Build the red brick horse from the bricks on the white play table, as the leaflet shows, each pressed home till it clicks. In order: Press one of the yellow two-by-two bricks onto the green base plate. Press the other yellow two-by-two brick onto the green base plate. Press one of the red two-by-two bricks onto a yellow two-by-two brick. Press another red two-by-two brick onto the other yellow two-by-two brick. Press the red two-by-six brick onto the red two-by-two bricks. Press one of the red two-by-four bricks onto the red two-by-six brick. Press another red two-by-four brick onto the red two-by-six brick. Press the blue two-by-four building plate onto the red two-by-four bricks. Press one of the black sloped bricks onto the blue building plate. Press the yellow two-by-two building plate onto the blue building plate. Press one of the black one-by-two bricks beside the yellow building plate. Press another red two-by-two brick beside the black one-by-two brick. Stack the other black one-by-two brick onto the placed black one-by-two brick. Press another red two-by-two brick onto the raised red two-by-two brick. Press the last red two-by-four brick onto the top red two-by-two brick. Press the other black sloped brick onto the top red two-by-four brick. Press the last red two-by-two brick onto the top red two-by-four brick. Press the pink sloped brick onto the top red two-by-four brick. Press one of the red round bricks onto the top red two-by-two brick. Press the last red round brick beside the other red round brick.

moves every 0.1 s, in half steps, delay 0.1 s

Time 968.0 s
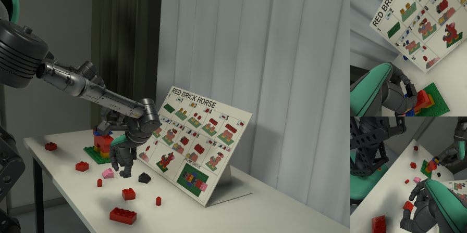C516 R467611482499600500446500584011t518529606i517566607m506544574r490540566l478539559e427524417 L447601567491598517416502446015t515474624i515433625m507456564r491459557l479459552e371553606

L474512513m500499499r499498499l500499499
L492510510500500502500
L499504504
L500500500
hold
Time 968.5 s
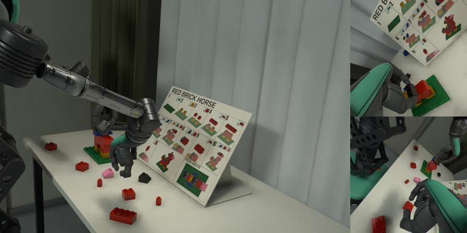C516 R467611482499600500446500584011t518529606i517566607m506544574r490540566l478539559e427524417 L442602569490598517416501446015t515474624i515433625m507455563r490457556l478458551e366554610

L498504502
L501520516498504500500
L502536530496506499500
L501532526
L499516515
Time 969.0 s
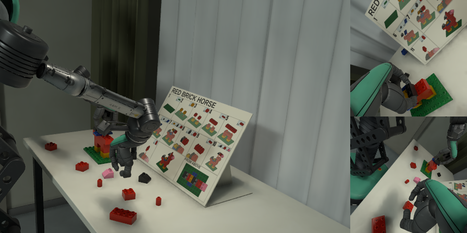C516 R467611482499600500446500584011t518529606i517566607m506544574r490540566l478539559e427524417 L442607573491598516414500449015t515474624i515433625m507455563r490457556l478458551e364554611

L499508506
L501506504
hold
hold
L500504500
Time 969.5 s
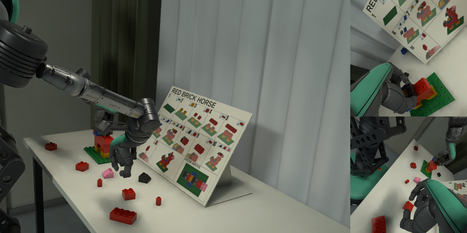C516 R467610482499600500446500584011t518529606i517566607m506544574r490540566l478539559e427524417 L442609574491598516414500449015t515474624i515433625m507455563r490457556l478458551e362555612

L498508500
L498512500
L498518500
L498518500498500502500
hold
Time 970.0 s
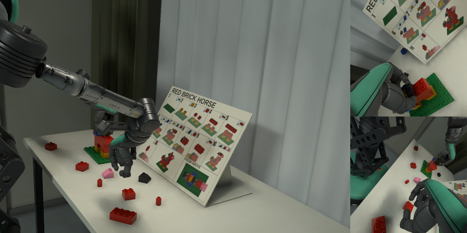C516 R467610482500600500446500584011t518529606i517566607m506544574r490540566l478539559e427524417 L442609574492598516414501449015t514474624i515433625m507455563r490457556l478458551e362555612

hold
hold
L498514502
L498514502
L498518502
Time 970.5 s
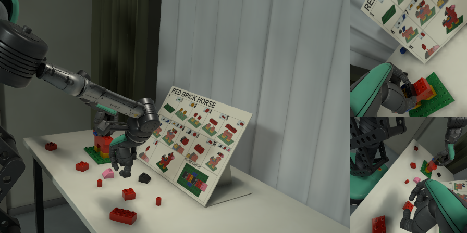C516 R467610482499600500446500584011t518529606i517566607m506544574r490540566l478539559e427524417 L442610574491598515414500449015t514474624i515433625m507455563r490457556l478458551e362555612

hold
hold
L498508500t502488497i502511497
L498502500t501496499i501504499
L500500500t500501500i500499500
L500500500t500501500
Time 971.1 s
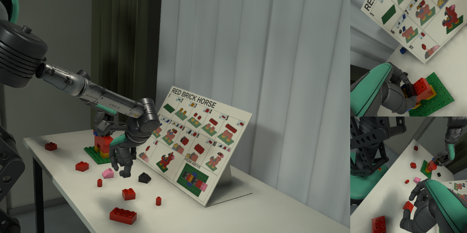C516 R467611482499600500446500584011t518529606i517566607m506544574r490540566l478539559e427524417 L442610574491598515414500449016t514475624i515433625m507455563r490457556l478458551e362555612

L500494500t500502500i500498500
L500486498t500502500i500498500
L505478493t500506500i500494500m500500502r500501501l500501501e513490502
L511476482500498500500i500493500m500501506r500503503l501503503
L521484455498488498500t501505500r500502506l500501504
